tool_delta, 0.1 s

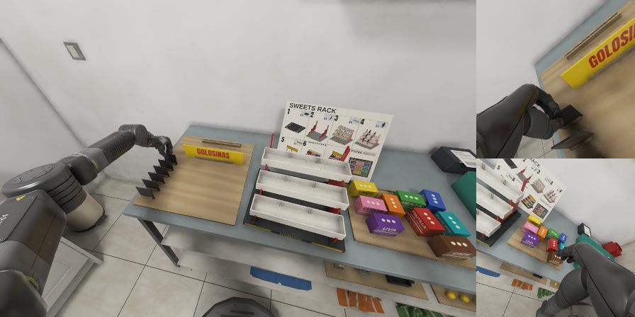R 490 322 37, 0 100 0, 38 0 92, 96, tips 15 -12 123, 21 106 124, 4 106 125, -13 107 122, -28 104 102. L -337 552 612, 0 100 0, -22 0 -97, 0, tips 16 -42 123, 21 -55 123, 5 -55 122, -10 -40 66, -21 -39 59. Base. Camera 613, 0 68 73, 100 0 0

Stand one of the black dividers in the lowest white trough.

Rt500500500i500500500m500500500r500500500l500500500 L500500490500500508500t502487495i500507497m500505497r500500500l500500500 B500500500
